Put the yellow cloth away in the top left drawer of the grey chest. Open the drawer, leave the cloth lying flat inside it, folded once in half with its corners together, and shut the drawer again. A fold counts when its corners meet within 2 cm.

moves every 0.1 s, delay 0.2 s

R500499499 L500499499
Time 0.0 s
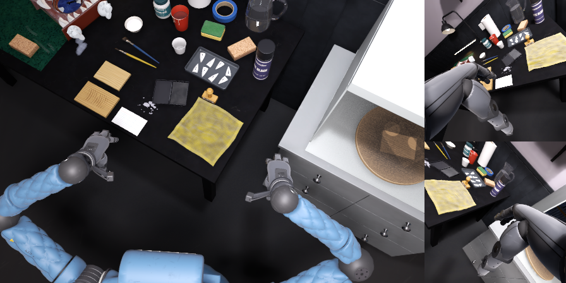C570 R537791329500600500514500599096t517487622i529606624m506607625r482607621e590777263 L408785348500600500486500401096t517513622i529394623m506393625r482393621e338773299

hold
R499500500500501501500
R498501501501502503500
R497503503501503505500
R496505504501504507500
R495507505501505510500e501505500
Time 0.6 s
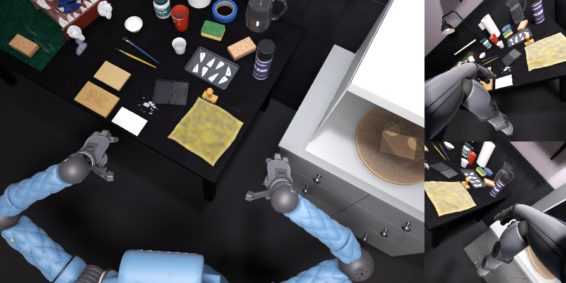C570 R536791330497600500516500599096t517487622i529606624m506607625r482607621e590778263 L408785348500600500486500401096t517513622i529394623m506393625r482393621e338773299

R494508506501506512500e502505498
R494510507501508513500e503506497
R493512509500509515500e502507499
R492512510500510518500e503510499
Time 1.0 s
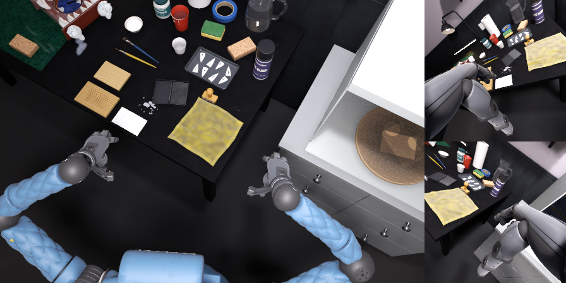C570 R533795333482598503524502597096t517487622i529606623m506607625r482607621e591780262 L408785348500600500486500401096t517513622i529394623m506393625r482393621e338773299

R492513510499512520500e505511496
R492513509499513521500e504509495
R491514509498514523500e505510494
R492515510497515525500e505512494
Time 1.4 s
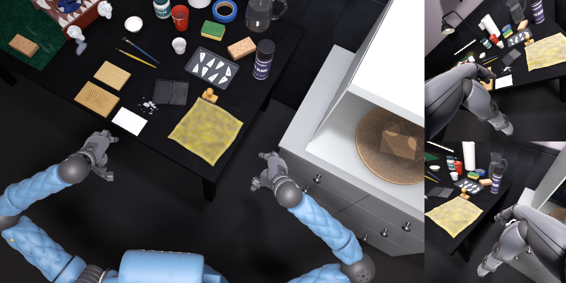C570 R529801338456589507538512592096t517487622i529606623m506607625r482607621e593784260 L408785348500600500486500401096t517513622i529394623m506393625r482393621e338773299

R493515510496516527500e505512493
R494514509496517529500e505512491
R496514508494518530500e505513491
R498514508493519531500e504513492
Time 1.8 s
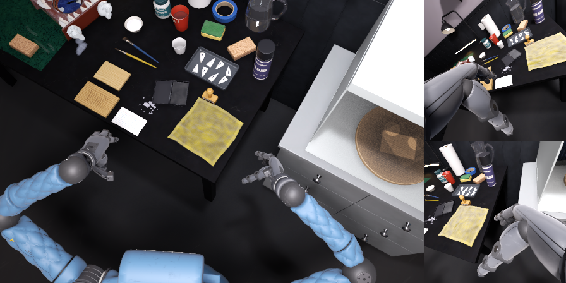C570 R525807343427567517550534580096t517487622i529606623m506607625r482607621e595788256 L408785348500600500486500401096t517513622i529394623m506393625r482393621e338773299

R500515507491519533500e504514491
R503514506490520534500e505512488
R506515504489520535500e503511489
R507515502488520536500e504512487
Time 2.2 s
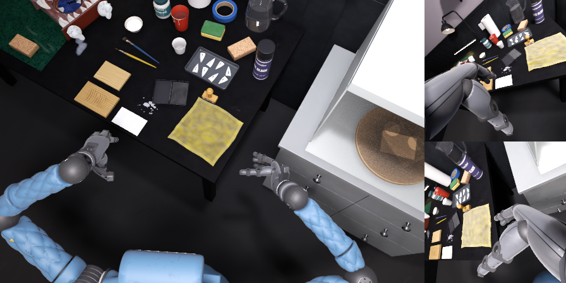C570 R524813347411529535545566560096t517487622i529606623m506607625r482607621e597794251 L408786348500600500486500401096t517513622i529394623m506393625r482393621e338773299

R510515501487520537500e504510486
R513516500486520538500e503510486
R515516497486519539500e502510486
R517517494486518539500e502509485
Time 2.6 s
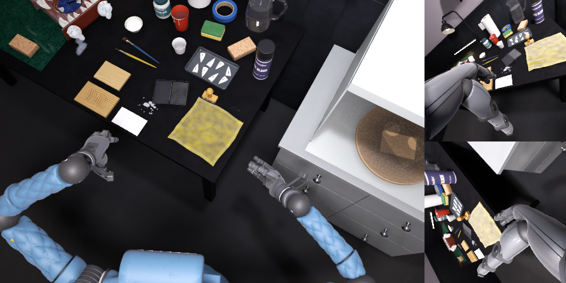C570 R529820350425485564509594532096t517487622i529606623m506607625r482607621e600800243 L408785348500600500486500401096t517513622i529394623m506393625r482393621e338773299

R519517493486518539500e502507485
R521517491486518540500e502507485
R521518488487516540500e501505485
R521518487487515539500
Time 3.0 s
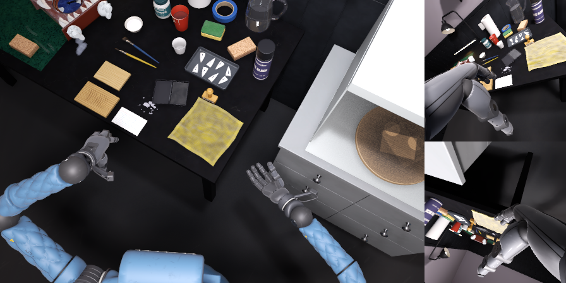C570 R537826348456466583464591518096t517487622i529606623m506607625r482607621e600803237 L408785348500600500486500401096t517513622i529394623m506393625r482393621e338773299

R521517485488515539500
R522517483490514539500
R522516481491513538500
R521515480492512536500
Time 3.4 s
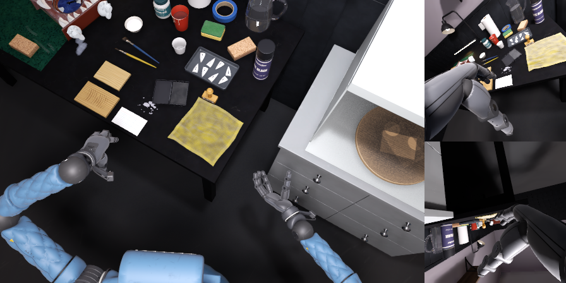C570 R549835343499469595421558518096t517487622i529606623m506607625r482607621e600805229 L408785348500600500486500401096t517513622i529394623m506393625r482393621e338772299

R520514479494512535500
R519513479495511534500
R519511479496510532500e497501487
R518509478498510530500e497501487
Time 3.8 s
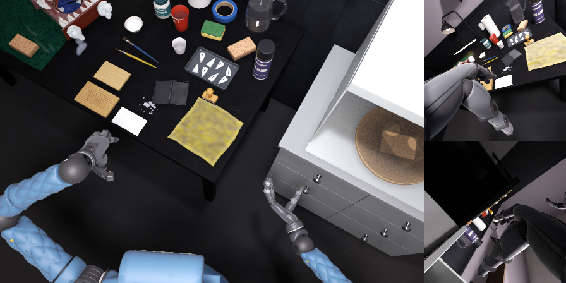C570 R560844333532490594406505533096t517487622i529606623m506607625r482607621e599805221 L408785348500600500486500401096t517513622i529394623m506393625r482393621e338773299

R516507479499509527500e498500490
R515506479500508525500e498498492
R514506480501507524500e499500493
R512504481501507521500
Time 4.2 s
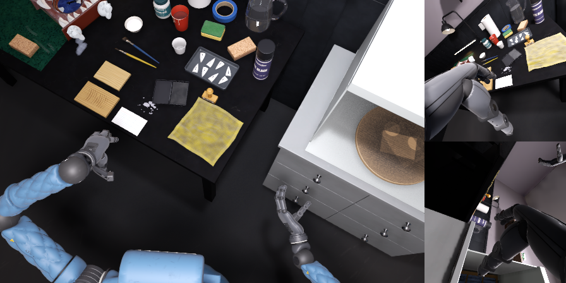C570 R567848324544507590415471544096t517487622i529606623m506607625r482607621e599805216 L408785348500600500486500401096t517513622i529394623m506393625r482393621e339773299

R511502483502506518500
R510502484502506516500
R509502485502505514500
R507501488502504512500
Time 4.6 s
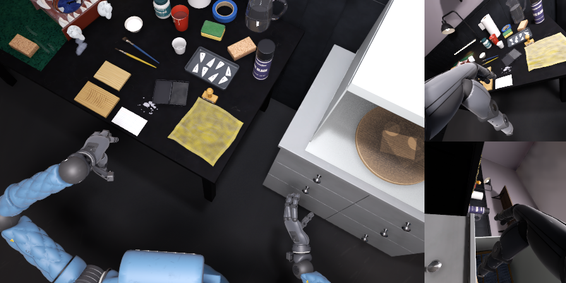C570 R573850316549519585433445550096t517487622i529606623m506607625r482607621e598804211 L408785348500600500486500401096t517513622i529394623m506393625r482393621e339773299

R505500490502503509500
R504499492501502507500
R503499494501502504500
R501499497501501502500
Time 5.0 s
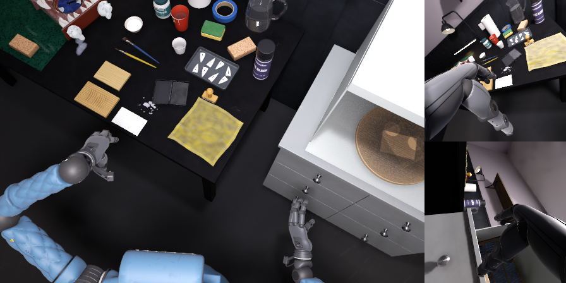C570 R576852311550525583446434552096t517487622i529606623m506607625r482607621e597803209 L408785348500600500486500401096t517513622i529394623m506393625r482393621e339773299

hold
hold
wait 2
R499497499
hold
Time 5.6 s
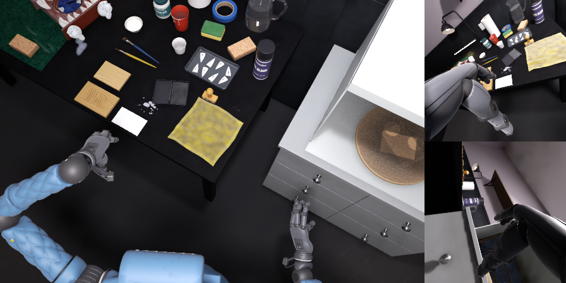C570 R576852310550526583449432552096t517487622i529606623m506607625r482607621e597803208 L408785348500600500486500401096t517513622i529394623m506393625r482393621e339773299

hold
R500498499
hold
Rt500501500i500499500m500499500r500499500 Lt500499500i500501500m500501500r500501500
R501502503t500504501i500496501m500495500r500495500 Lt500494502i499506501m500507500r501507500
R504507508i500495501 Lt500489502i499511501m500512500r501512500
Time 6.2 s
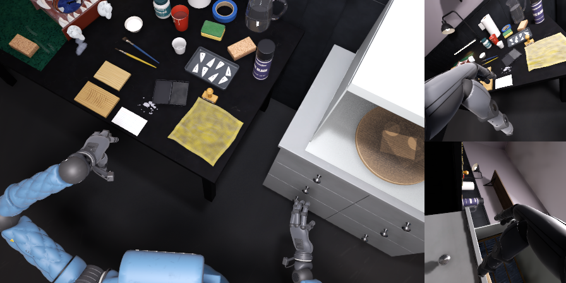C570 R576851310550526583449432552096t517487622i529606624m506607625r482607621e597803208 L408785348500600500486500401096t517513622i529394624m506393625r482393621e339773299

R509515516t500508501i499492501m500495500r500495500 Lt500486501i499514501m500512500r501512500
R514522523t500509501m500495500r500495500 Lt500488500i499512500m500512500r501512500
R516526528i500495500m500495500r500495500 Lt500491499i499511500m500512500r501512500
R517529530t500505500i500496500m500495500r500495500 Lt500490500i499511500m500512500r501512500
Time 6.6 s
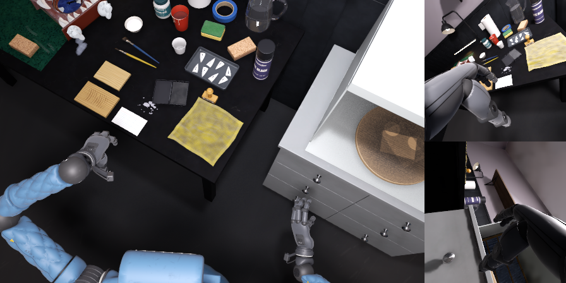C570 R579856316550526583449432552089t517494623i528598625m506601625r483601621e598805214 L408785348500600500486500401076t517499624i528408625m506406625r483406621e339773299

R517529530t500505500i500496500m500495500r500495500 Lt500493500i500503500m500501500r501506500
R517529530t500505500i500496500m500495500r500495500e497519539 Lt500499500i500501500m500501500r500501500
R516528530t500505500i500496500m500495500r500495500 Lt500497500i500503500m500504500r500503500
R516527529t500505500i500496500m500495500r500495500 Lt500496500m500505500
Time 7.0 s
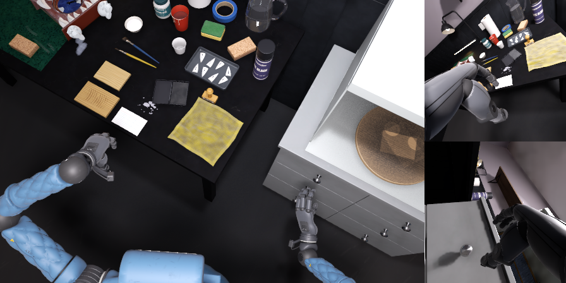C570 R587870329549526583449431552075t517502624i528592625m506595625r483594621e600811232 L408785348500600500486500401056t517489624i527418625m506416625r484418621e339773299

R515518527t500505500i500496500m500495500r500495500 Lt500495500m500501500
R513510523t500504500i500496500m500495500r500495500 Lt501481497i499511498m500505499
R511504518t500504500i500496500m500495500r500495500 Lt499500500i500501500m500501500
R508501514t499504500i500496500m500495500r500495500 Li500497500m500501500
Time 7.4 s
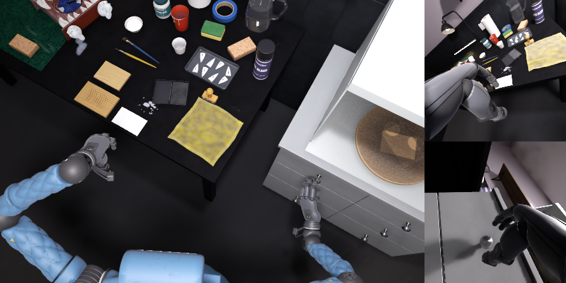C570 R594880342549525583449431552063t517508624i527587625m506588625r484588621e597819246 L408785348500600500486500401048t517485624i526422625m506419625r485421621e338773299

R507499511t499504500i500496500m500495500r500495500 Lt499508501
R506498510t500504500i500495500m500495500r500495500 Lt500503500
R504498506t500504500i500495500m500495500r500495500
Rt500504500i500495500m500495500r500495500
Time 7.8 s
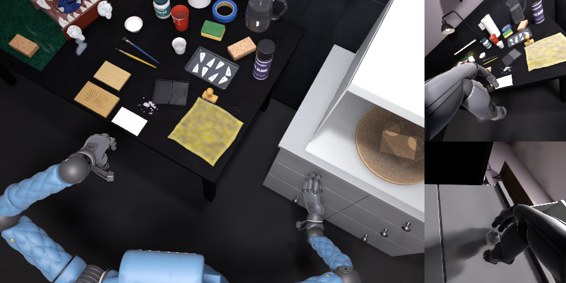C570 R598881348550526583449432552053t517512624i527582625m506582625r484581621e596821251 L408785348500600500486500401047t516485624i526421625m506421624r485421621e338773299

Rt500504500i500495500m500495500r500495500
Rt500504500i500495500m500495500r500495500
Rt500504500i499494500m500495500r500496500
Rt500504500i499494500m500496500r500496500
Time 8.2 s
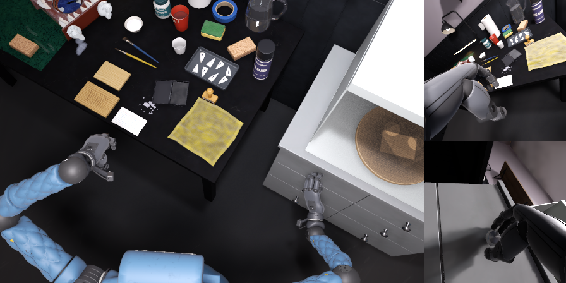C570 R599881349550525583448432551042t517517624i526576625m506576624r485576621e595822252 L408785348500600500486500401048t516485623i526421625m506421624r485421621e338773299

Rt500504500i499494500m500496500r500496501
Rt500504500i499494500m500496500r500496501
Rt500504500i499494500m500496500r500496500
Rt500499500i500499500m500496501r500495500
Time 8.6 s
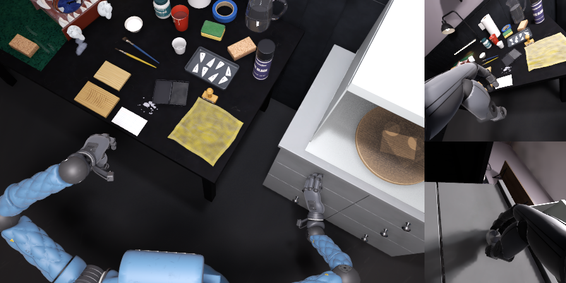C570 R599881349550525583449432552031t517522624i525568625m506570624r485571621e595822252 L408785348500600500486500401048t516485623i526421625m506421624r485421621e338773299

Rm500496500r500495500
Rt500499500m500495500r500495500
Rm500495500r500495500
Rm500495500r500495500
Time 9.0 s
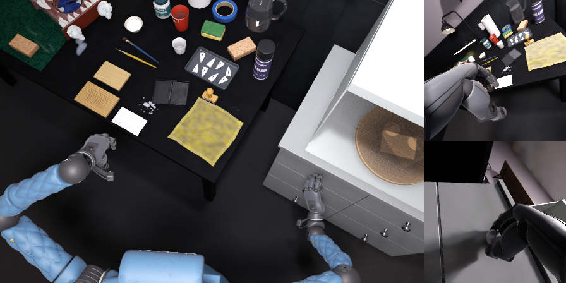C570 R599881349550526583449432552028t517521624i525568625m506565625r486565621e595822252 L408785348500600500486500401048t516485623i526421625m506421624r485421621e338773299

Rm500495500r500495500
Rm500495500r500495500
Rm500495500r500495500
Rm500494500r500495500
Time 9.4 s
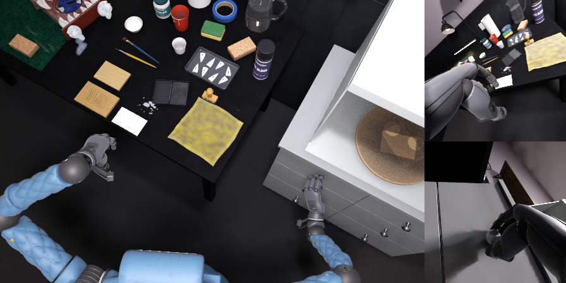C570 R599881349550526583449432552026t517521624i525568625m506559625r486559621e595822252 L408785348500600500486500401048t516485623i526421625m506421624r485421621e338773299

R499499498t500504499i500497499m500496499r500497500
R497499495t501519496i499489497m500495497r500501500
R496499493t503531490i499482494m500492495
R495499491t504537486i498478492m500489493r500501500
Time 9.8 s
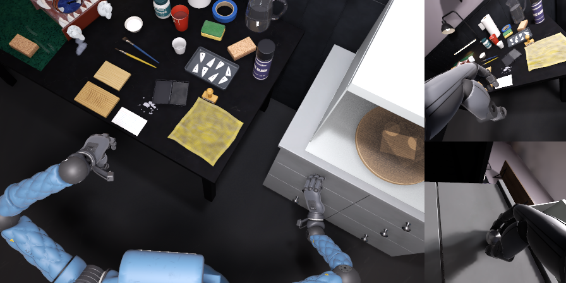C570 R599881349550526583449432552022t517523623i525567625m506556626r487554621e595822252 L408785348500600500486500401048t516485623i526421625m506421624r485421621e338773299

R492498488m500488493
R490498485t505535486i498476491m500487494r500498500
R489497484
R488497483
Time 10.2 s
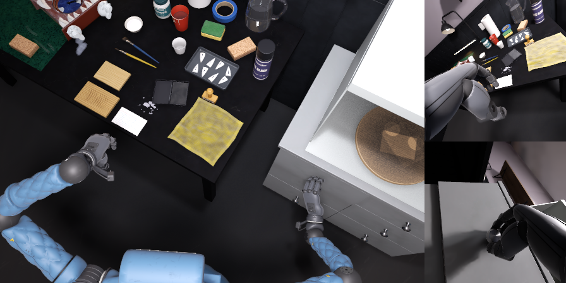C570 R598882346550526582449432553018t516527623i525567625m506556624r487555621e596821250 L408785348500600500486500401048t516485623i526421625m506421624r485421621e338773299

R488498481
R486498478e502497494
R485498475e502496493
R483498473
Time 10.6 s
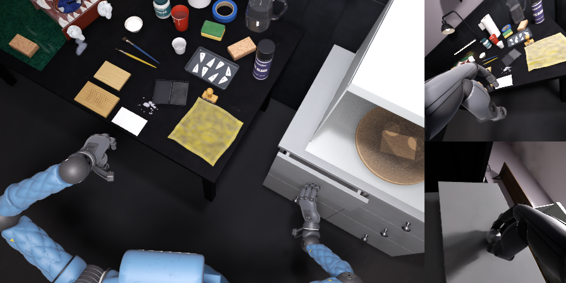C570 R593882339550526582450432553017t516527623i525566625m506555625r487553621e597820246 L408785348500600500486500401048t516485623i526421625m506421624r485421621e338773299

R482498471
R480498468
R480498467
R480498467
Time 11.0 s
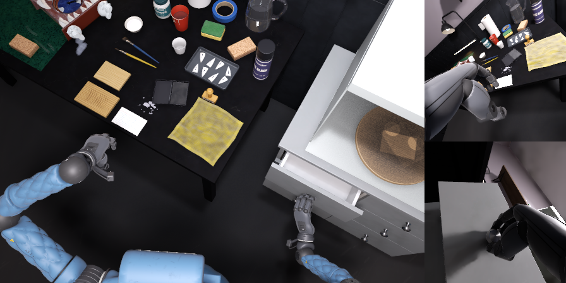C570 R586881327550526582450432553017t516527623i525566625m506555625r487553621e598819241 L408785348500600500486500401048t516485623i526421625m506421624r485421621e338773299

R481498469
R482498471
R484498474
R485498477
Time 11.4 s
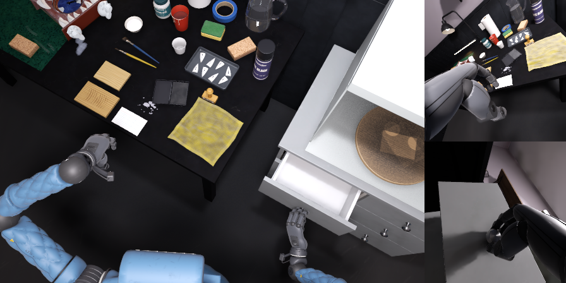C570 R578881314550527582450432553017t516527623i525566625m506555625r487553621e599818236 L408785348500600500486500401048t516485623i526421625m506421624r485421621e338773299

R487498480e500503493
R489498482
R490498485
R492498488
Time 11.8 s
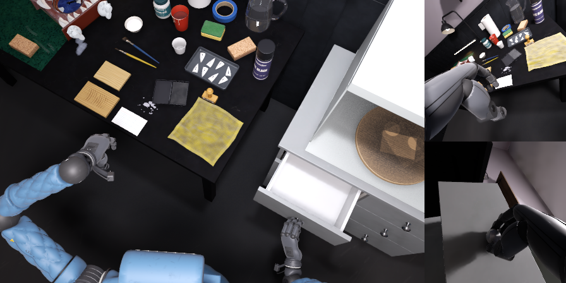C570 R572881304550527582450432553017t516527623i525566625m506555625r487553621e599819233 L408785348500600500486500401048t516485623i526421625m506421624r485421621e338773299

R493498490
R494498492
R496498495
hold
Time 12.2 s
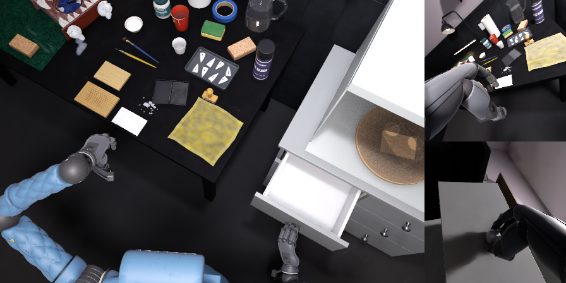C570 R569881300550526582450432553017t516527623i525566625m506555625r487553621e598820232 L408785348500600500486500401048t516485623i526421625m506421624r485421621e339773299

hold
Rt506536485m500489495
hold
L499498498
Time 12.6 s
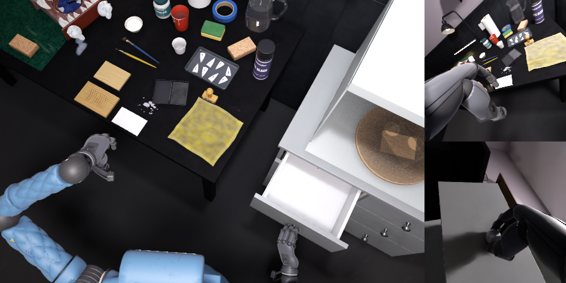C570 R569881299550526582450432553017t516527623i525566625m506555625r487553621e598820231 L408785348500600500486500401048t516485623i526421625m506421624r485421621e339773299

L498498498
L498498498
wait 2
Rt505533488i498478492m500490495
Rt502515496i499490497m500495498
Rt500499500i500501500m500500501
Rm500501500r500501500
Rt500499500i500502500m500502499r500502500
Ri500502500m500502499r500503500
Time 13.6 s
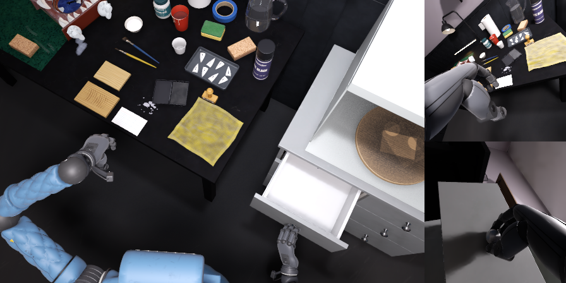C570 R569881299550526583449432552021t516524624i525567625m506556626r487553621e598820231 L408785348500600500486500401048t516485623i526421625m506421624r485421621e338773299

Rt500498500i500504500m500504500r500505500
Rt501493500i501508500m500514500r499514500
Rt501487499i501513500m500522499r498520500
Rt501491500i501510500m500516499r499515500
Rt500497500i500504500m500513500r499509500
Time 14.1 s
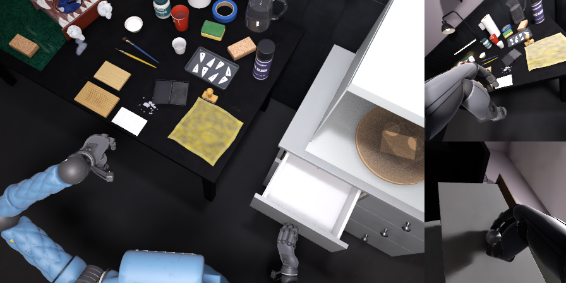C570 R569881299550526583449432552035t517519624i526574625m506566625r486564621e598820231 L408785348500600500486500401048t516485623i526421625m506421624r485421621e338773299

Ri500499500m500508500r499510500
Rt500502500i500497500m500507500r499509500
Ri500498500r499508500
Rm500502501
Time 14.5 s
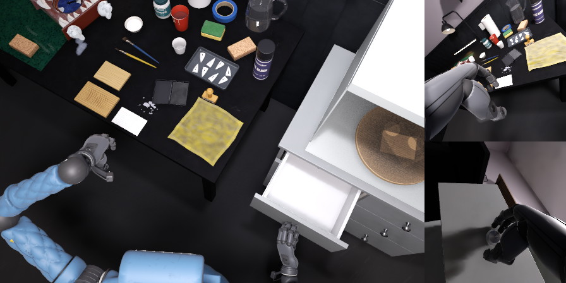C570 R568881299550526583449432552051t517513623i527581625m506580624r485576621e598820232 L408785348500600500486500401048t516485623i526421625m506421624r485421621e338773299

Rm500500501
Rm500499501r500503501
R498498496m500499501r500501501
R494497489m500498501r500500501
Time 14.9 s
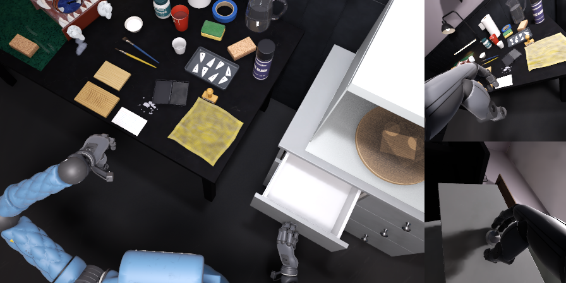C570 R568881299550526583449431552050t517514623i526579625m506583624r484582620e598820232 L408785348500600500486500401048t516485623i526421625m506421624r485421621e338773299

R491488481501499502500m500497500r500497500
R490475477502496505500r500496500
R494463480504493508500
R499453486506491511500
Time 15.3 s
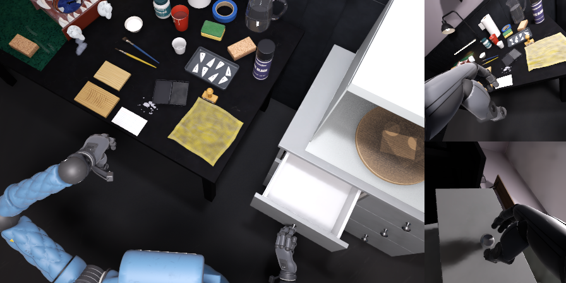C570 R565878293548526584450430550049t517514623i526579625m506580625r484582621e598819230 L408785348500600500486500401048t516485623i526421625m506421624r485421621e338773299

R501448493507490513500
R501448499506491514500
R501455513502494515500
R500465530498497516500
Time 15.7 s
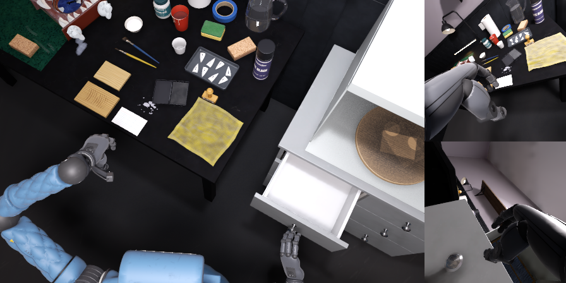C570 R564858288532526591457418538049t517514623i526579625m506580625r485579621e599803216 L408785348500600500486500401048t516485623i526421625m506421624r485421621e338773299

R499476543494500516500 L503502503500501500500
R499483549492502515500 L507507507500503500500
R499487552491503514500 L512514512500506500500
R498488552491504514500 L516519516500508500500
